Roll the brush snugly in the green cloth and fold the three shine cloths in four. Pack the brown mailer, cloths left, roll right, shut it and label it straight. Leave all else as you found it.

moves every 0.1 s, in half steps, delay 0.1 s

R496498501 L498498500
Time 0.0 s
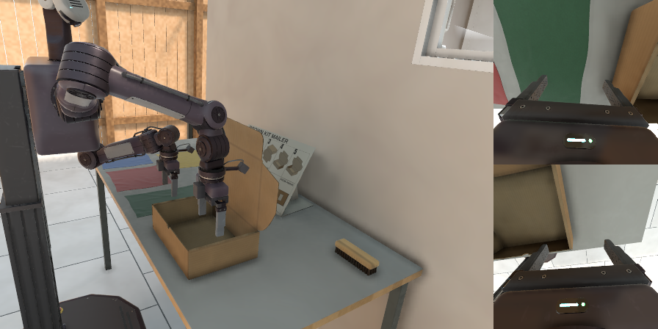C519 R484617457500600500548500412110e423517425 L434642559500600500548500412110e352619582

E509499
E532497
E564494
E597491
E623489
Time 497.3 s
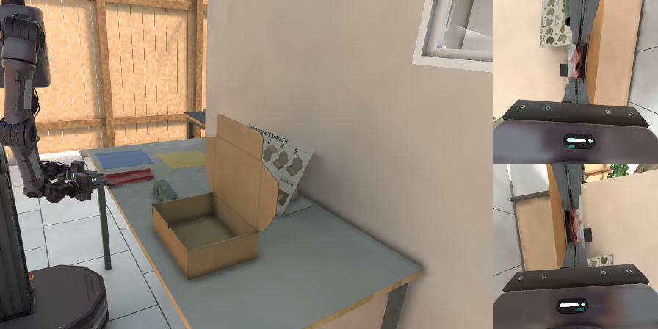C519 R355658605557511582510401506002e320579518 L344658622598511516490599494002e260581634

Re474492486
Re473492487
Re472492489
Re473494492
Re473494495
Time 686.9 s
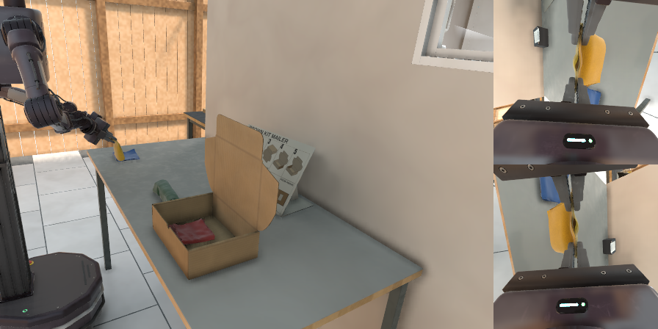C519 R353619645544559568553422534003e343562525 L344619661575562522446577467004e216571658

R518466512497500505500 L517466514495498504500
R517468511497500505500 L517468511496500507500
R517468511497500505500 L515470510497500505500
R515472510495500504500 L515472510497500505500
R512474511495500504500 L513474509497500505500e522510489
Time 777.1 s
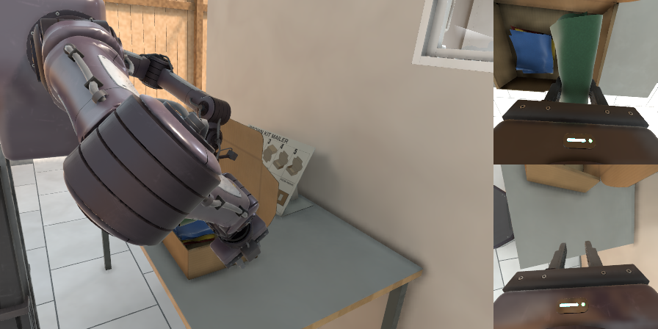C519 R510614417523580555572448545035e483522312 L478619481500600500553500415047e429527532

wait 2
L508504502
L520508505
L525512505
L525516505
L521522503500498500500
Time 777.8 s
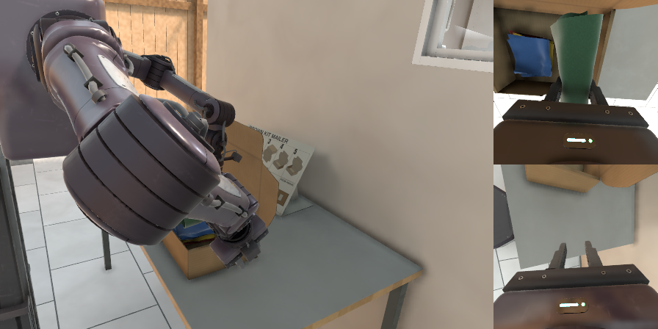C519 R510614417523580555572448545035e483522312 L483622482500600500553500415047e432528530

L517524503
L512530502
L509534500
L505538498
L503540499
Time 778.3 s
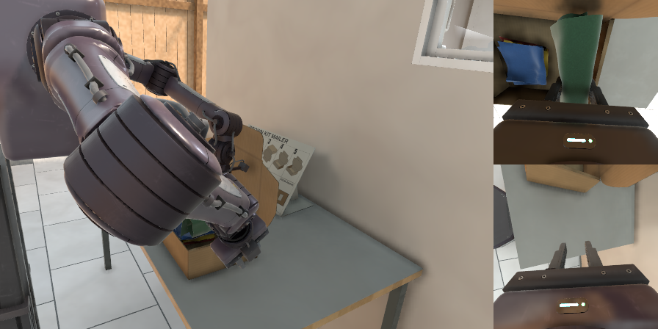C519 R510614417523580555572448545035e483522312 L487630482500600500554500416047e435533526

L500540500
L497536501
L497532501e507510488
L497530501
L497528501
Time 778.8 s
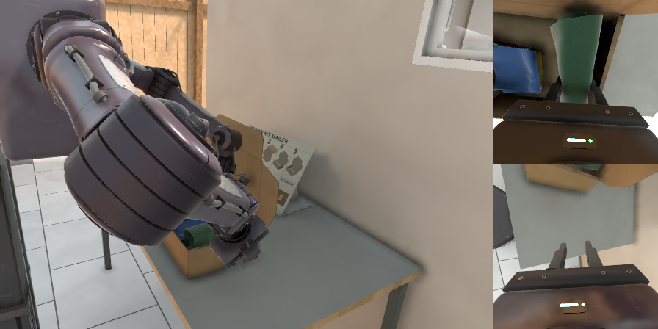C519 R510614417523580555572448545035e483522312 L488641482500600500554500416047e436537522

L496524500
L497512501
hold
hold
hold
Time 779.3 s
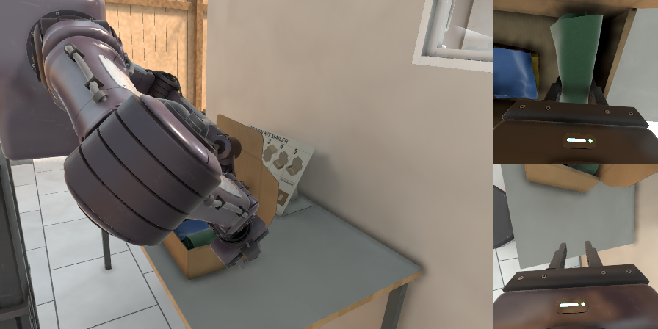C519 R510614417523580555572448545035e483522312 L488645482500600500554500416047e436539521

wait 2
L496502503
L495506504
L492508507
L492508507
L493508508500500500500
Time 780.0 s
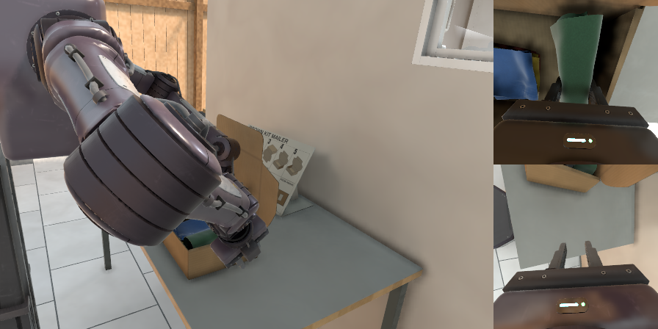C519 R510614417523580555572448545035e483522312 L487647483500600500554500416047e435540521

L493510508
L492512509
L491512511
L491510511
L490512510
